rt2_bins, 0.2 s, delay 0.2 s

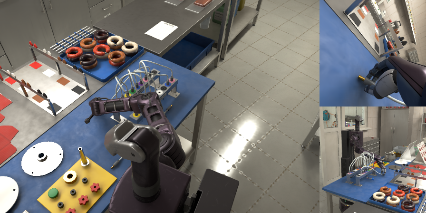R 582 -456 22, 0 -33 -94, 88 -44 15, 10, tips 13 26 104, 21 49 105, 4 49 105, -8 33 49, -18 34 44. Base. Camera -114 269 1077, 30 -62 -73, -90 -44 0

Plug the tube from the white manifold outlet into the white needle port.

0 128 128 142 127 129 128 255 128 128 128 128 128 128 128 128 128 128 128 127 128 128 127 128 128 128
